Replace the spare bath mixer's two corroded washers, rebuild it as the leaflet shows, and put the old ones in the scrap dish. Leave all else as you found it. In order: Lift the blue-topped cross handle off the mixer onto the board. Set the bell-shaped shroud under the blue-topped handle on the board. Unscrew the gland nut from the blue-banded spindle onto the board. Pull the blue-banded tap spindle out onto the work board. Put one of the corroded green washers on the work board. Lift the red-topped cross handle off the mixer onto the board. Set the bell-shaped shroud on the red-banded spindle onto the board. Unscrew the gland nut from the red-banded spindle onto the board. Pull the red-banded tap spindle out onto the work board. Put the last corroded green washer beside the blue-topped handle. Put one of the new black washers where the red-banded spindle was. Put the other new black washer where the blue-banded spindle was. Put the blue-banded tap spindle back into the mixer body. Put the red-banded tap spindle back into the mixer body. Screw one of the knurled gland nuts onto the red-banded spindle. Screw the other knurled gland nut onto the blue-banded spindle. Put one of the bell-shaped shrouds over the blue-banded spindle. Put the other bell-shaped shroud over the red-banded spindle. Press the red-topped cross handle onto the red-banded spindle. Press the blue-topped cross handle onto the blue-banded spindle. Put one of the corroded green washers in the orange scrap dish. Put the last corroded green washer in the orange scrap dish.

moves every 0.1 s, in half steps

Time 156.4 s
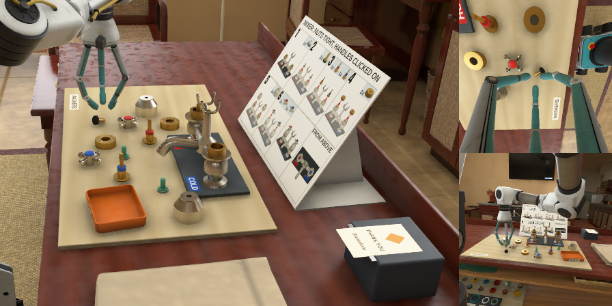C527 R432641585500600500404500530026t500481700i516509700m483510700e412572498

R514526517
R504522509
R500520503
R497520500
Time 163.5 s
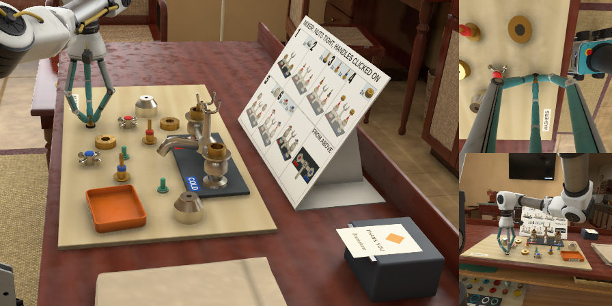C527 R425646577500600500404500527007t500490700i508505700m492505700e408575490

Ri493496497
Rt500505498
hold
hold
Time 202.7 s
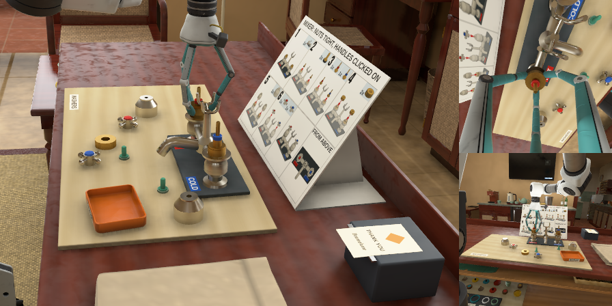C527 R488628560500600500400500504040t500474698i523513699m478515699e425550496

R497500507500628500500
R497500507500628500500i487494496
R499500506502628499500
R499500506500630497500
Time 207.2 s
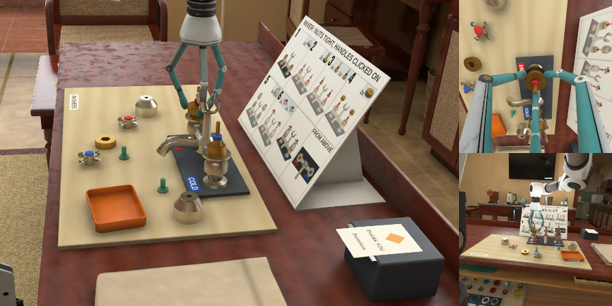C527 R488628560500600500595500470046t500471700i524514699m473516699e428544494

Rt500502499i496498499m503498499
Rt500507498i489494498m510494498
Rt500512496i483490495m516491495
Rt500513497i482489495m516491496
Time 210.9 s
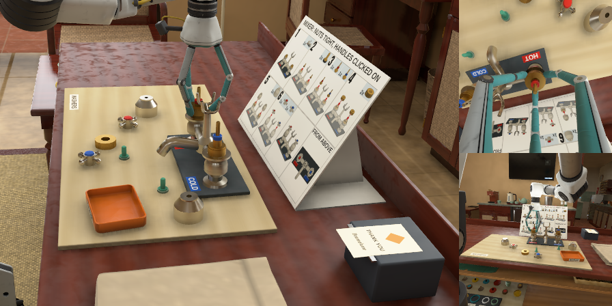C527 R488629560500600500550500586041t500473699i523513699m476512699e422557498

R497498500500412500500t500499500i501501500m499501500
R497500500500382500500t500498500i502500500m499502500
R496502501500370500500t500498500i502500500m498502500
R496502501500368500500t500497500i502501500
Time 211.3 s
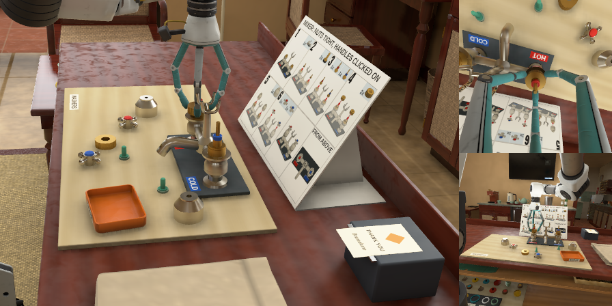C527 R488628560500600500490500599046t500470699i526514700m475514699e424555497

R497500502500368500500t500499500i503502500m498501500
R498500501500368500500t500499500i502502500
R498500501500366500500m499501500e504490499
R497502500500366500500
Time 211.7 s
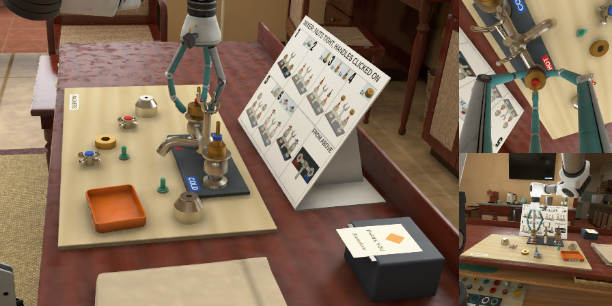C527 R488628560500600500420500560051t500469699i528516700m473515699e425552496

R497500500500366500500
R497500500500368500500t500499501
R497500502500368500500
R498500501500368500500
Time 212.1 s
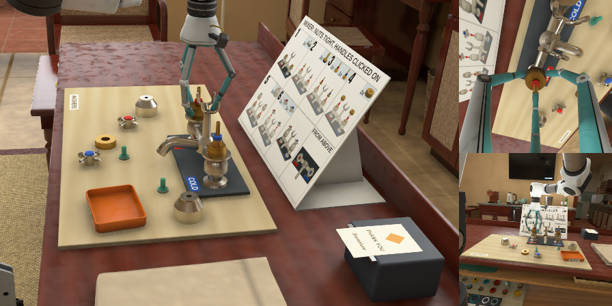C527 R488629560500600500402500482052t500468700i528516700m473516699e426550496

R498500501500368500500
R497500500500368500500
R496502498500368500500
R497500500500366500500
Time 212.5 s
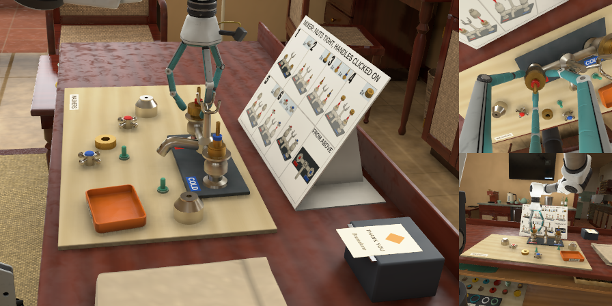C527 R488629560500600500446500416051t500468700i526517700m473516699e427547495

R498498501502366499500m499500501
R498500501501366502500
R497500502501368502500
R498500501500368500500e502496503
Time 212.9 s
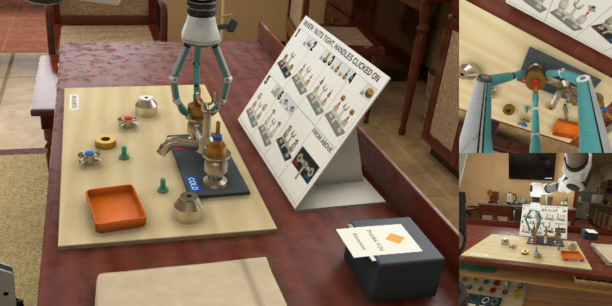C527 R488629560500600500526500403052t500468700i528516700m472516700e427545495

R498500501500368500500
R497500500500366500500
R497500502500374500500t500504500i497499500m503498500
R497500502500414500500t500506500i495498500m505497500
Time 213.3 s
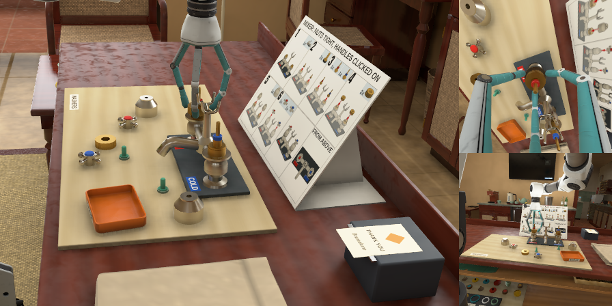C527 R488628560500600500588500452050t500468700i528516700m473513700e428544495

R497502500500458500500t500506500m506499500
Rt500506500i495497500m506498500
R497500500t500501500i500499500m501500500
Rt500507498i493495498m508496498
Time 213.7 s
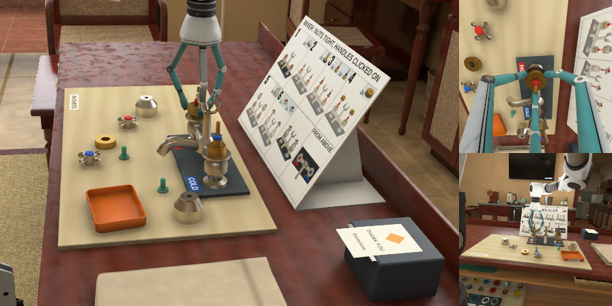C527 R488628560500600500595500469042t500473700i524514700m476513700e428544494

Rt500512496i486492495m515492495
hold
R498500501500508500500t500511497i487493496m514493496
R498500501500546500500i486492496m514493496
R498500501500588500500t500512497i485492496m516491495
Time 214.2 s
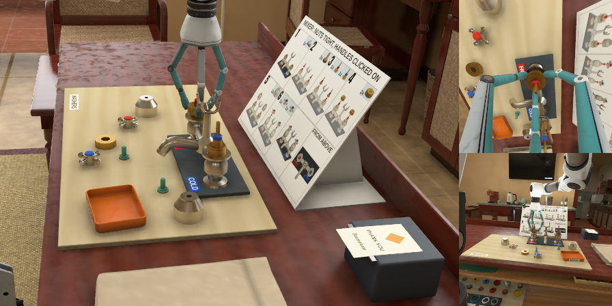C527 R488629560500600500589500455041t500474699i524513699m477513700e428544494

R498500501500618500500t500514496i482491495m517490494
R498498501500630500500t500515496i481491494m518489494
R498498501499632498500
R498498501499634498500
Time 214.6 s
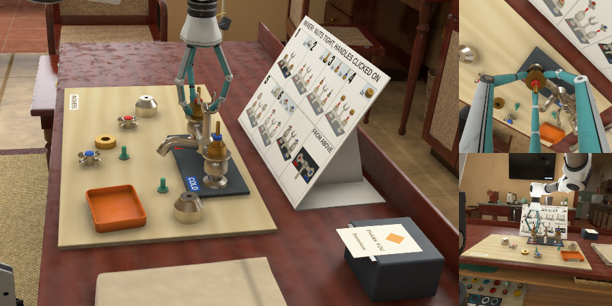C527 R488629560500600500530500405040t500474699i523513699m477513700e427545495

R498498501499634498500e493514505
R497498500500634500500
R497500500500632500500
R497498500500632500500
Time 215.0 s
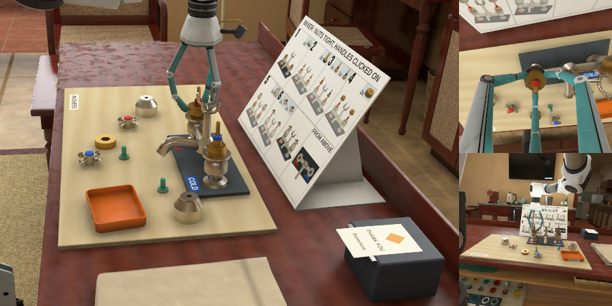C527 R488629560500600500450500413040t500474699i523513699m477513700e426548495

R496498501499632498500
R496498501499632498500
R496498501500632500500
R496498501500634500500
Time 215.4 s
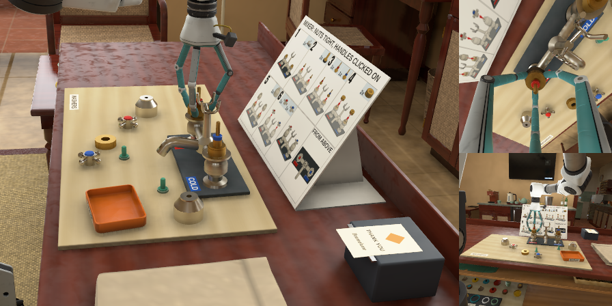C527 R488629560500600500403500477040t500474699i523513699m477513700e426549495

R496498501500634500500i481492494
R497498502500634500500e494516509
R497498502500632500500
R497498502500632500500
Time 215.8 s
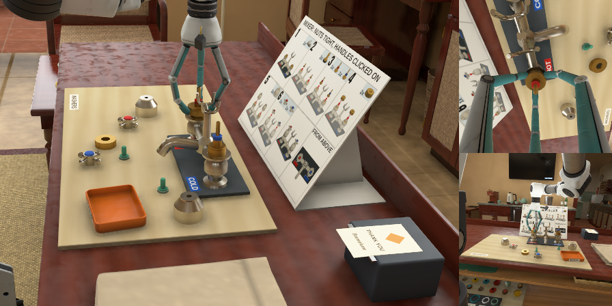C527 R488629560500600500417500556040t500474699i523514699m477513700e425552496

R497498502499632498500
R497498502499634498500
R497498502500632500500
R497498502500632500500
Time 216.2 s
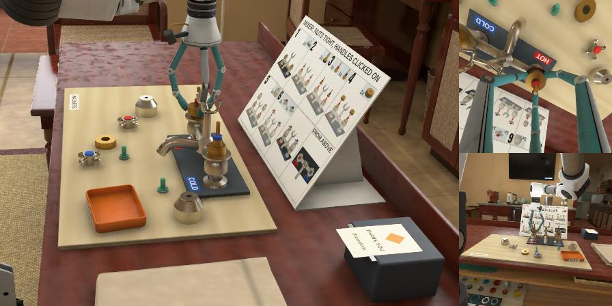C527 R488629560500600500485500599040t500474699i523514699m477513700e424554497

R497498502500632500500
R497498502500626500500
R497498502500588500500
R497498502500544500500
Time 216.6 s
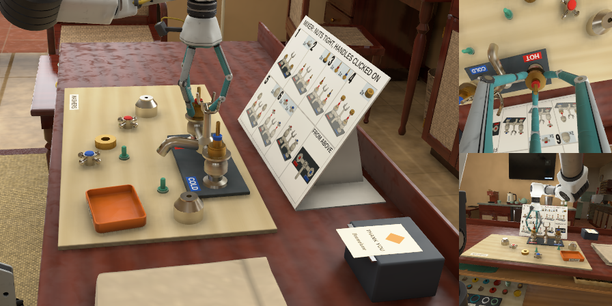C527 R488629560500600500549500587040t500474699i523514699m476513700e423556498

hold
hold
hold
Rt500511497i485494496m514492496
R498498501500492500500t500504499i495498499m505497499
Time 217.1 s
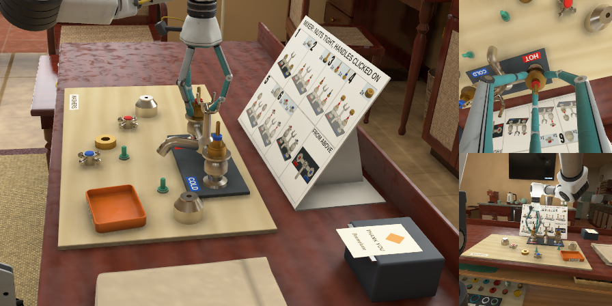C527 R488629560500600500551500586040t500474699i523514699m476513700e423557498

R498498501500454500500t500499500i501500500m499500500e502496503
R498498501499412498500t500499500i501501500m499501500
R498498501499382498500t500499500i502501500m499502500
R498498501500370500500t500499500i502501500m499502500
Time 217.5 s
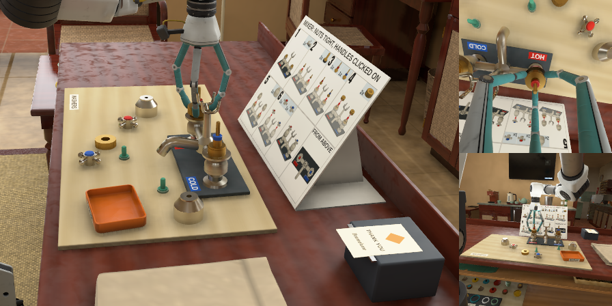C527 R488628560500600500510500599045t500472700i524515699m475513700e423556498

R498500501500368500500t500497500i504502500m497502500
R497502500500368500500t500497500i502501500
R497502500500368500500
R496500501500368500500
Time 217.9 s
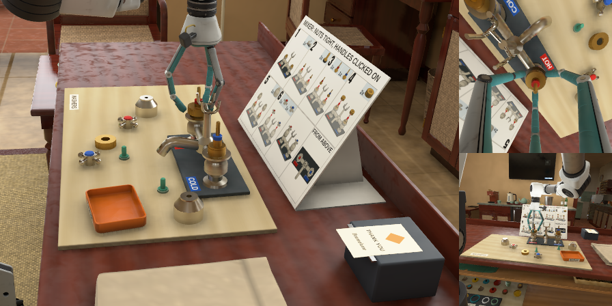C527 R488628560500600500427500568051t500468700i527517699m472515700e424552496

R496500501500366500500m500501500
R497500500500366500500i501500500
R497500500500368500500
R497502500500368500500e503492500
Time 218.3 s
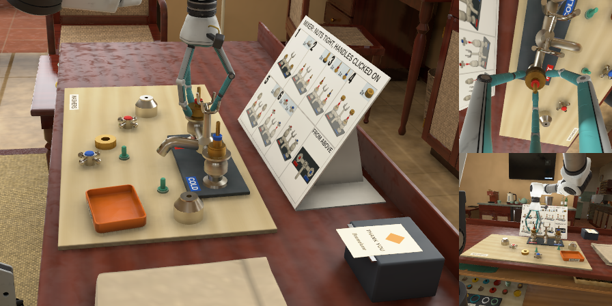C527 R488628560500600500400500493052t500468700i528516699m472516700e426550496

R498500501500368500500
R498500501500368500500
R498500501500368500500
R499500498500366500500i502499500
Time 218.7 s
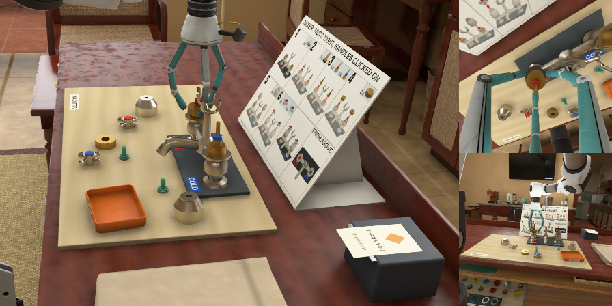C527 R488628560500600500438500422052t500468700i528516699m472516700e426548496

R497500500500366500500
R498500501502366499500
R498500501501368502500
R496500501500368500500
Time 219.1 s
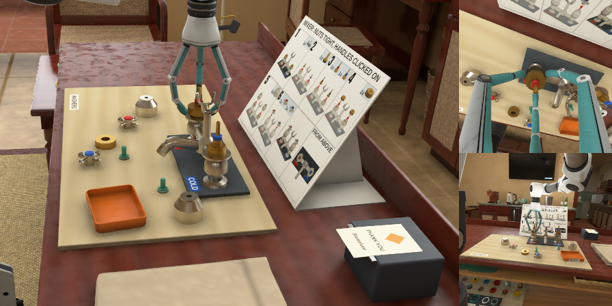C527 R488628560500600500515500401052t500468700i528516699m472516700e427546495

R497500502500368500500
R497500502500366500500
R498500501500366500500e503494500
R497500500500374500500t500503500i498499500m503498500
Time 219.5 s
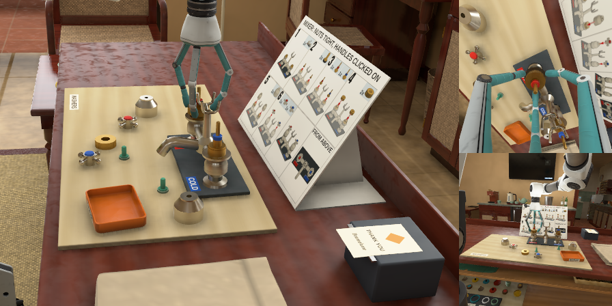C527 R488628560500600500583500444051t500468700i528516699m472516700e428544495

R496500501500414500500t500505500i496498500m505497500
R499500498500458500500t500505500m505498500
Rt500505500i496498500m505497500
Rt500501500i496498500m501500499
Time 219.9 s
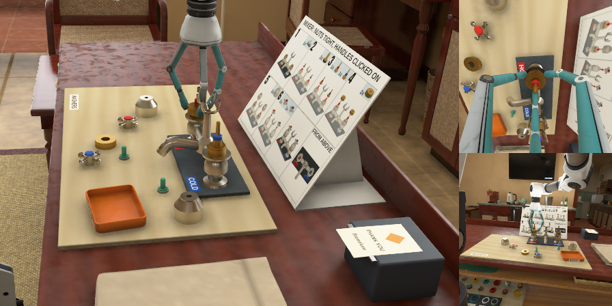C527 R488628560500600500595500469043t500472700i524514700m475514700e428543494

Rt500502499i499500500m503499499
Rt500509497i490494497m513493496
Rt500518495i481489494m523487493
R497500502500508500500t500523493i474485490m529484489
R497500502500544500500
R498500501500584500500i475486491m527483490
